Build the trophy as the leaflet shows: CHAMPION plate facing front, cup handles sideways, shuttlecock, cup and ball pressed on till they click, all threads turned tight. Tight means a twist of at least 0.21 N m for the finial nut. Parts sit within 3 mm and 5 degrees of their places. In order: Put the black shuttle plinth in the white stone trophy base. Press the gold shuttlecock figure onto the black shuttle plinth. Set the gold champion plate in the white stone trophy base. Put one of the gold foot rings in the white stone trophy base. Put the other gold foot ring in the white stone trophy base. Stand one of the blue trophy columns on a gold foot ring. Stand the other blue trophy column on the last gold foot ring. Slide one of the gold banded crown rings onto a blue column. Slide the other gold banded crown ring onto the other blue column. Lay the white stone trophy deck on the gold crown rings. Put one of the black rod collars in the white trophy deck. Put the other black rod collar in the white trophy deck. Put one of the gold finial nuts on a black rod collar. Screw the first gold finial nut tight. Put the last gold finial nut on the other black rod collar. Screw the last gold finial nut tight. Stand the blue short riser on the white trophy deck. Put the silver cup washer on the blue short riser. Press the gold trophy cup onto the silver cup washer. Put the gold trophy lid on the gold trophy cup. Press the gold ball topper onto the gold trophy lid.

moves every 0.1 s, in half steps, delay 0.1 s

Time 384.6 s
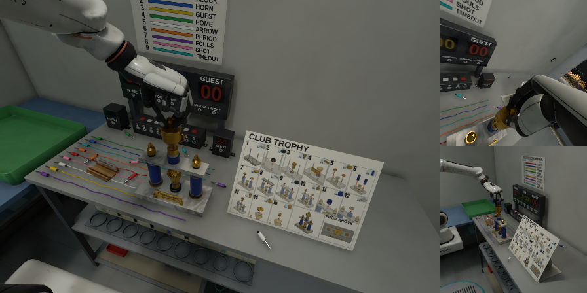C538 R473579374503600504591495541008t521552676i534581677m508581676r485561579l469560572e442494253

R501496497
R501494497
R501492497
R502492499
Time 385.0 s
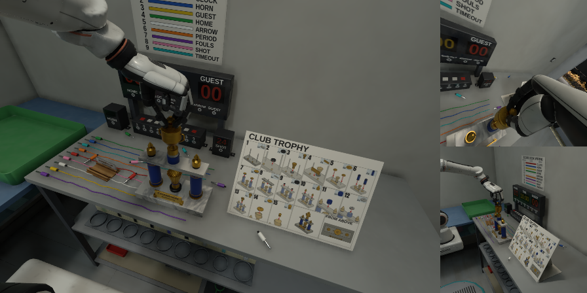C538 R473579374503600503591496540008t521552676i534582678m509581677r485561579l469560572e442495253

R502494499
hold
hold
R499506498
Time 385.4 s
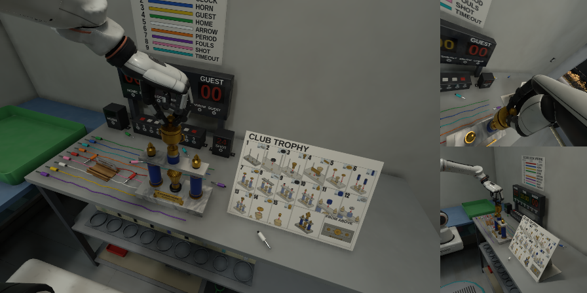C538 R473578374503600503591496540008t521553676i534582678m509581677r485561579l469560572e442495253

R499512498
R501510497
Rt502518494i498491497m500492496
R502502499t500506498i499497499m500497499
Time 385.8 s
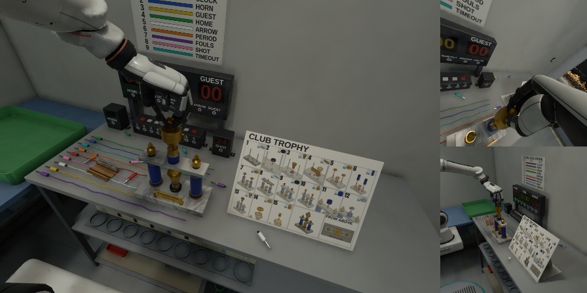C538 R473579374503600503591496540009t522551676i533582678m509581677r485561579l469560572e442494253

Rt500499500i500501500m500501500
R501500497t500499500i500501500m500502500
Rt500499500i500502500m500502500
Rt500499500i500502500m500503500
R502498499t500494500i500506500m500506501r500499502l500499502
Rt500490500i500509500m500509501r500500505
Rt500492500i500507500r500497508l501497507
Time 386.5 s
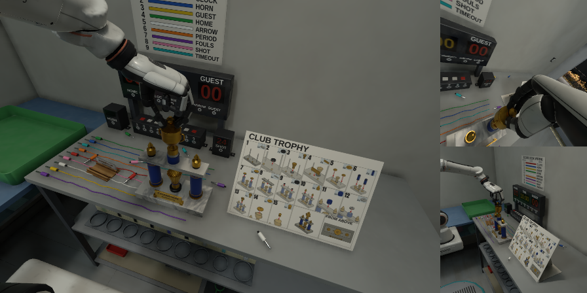C538 R473579374503600503591496540019t522547676i534587678m509587677r485561580l468559573e442495253

Ri500503500r500499504l502496506
R500496500r501496506l501498507
R500482500r500498507l501499506
R501466497l500501504
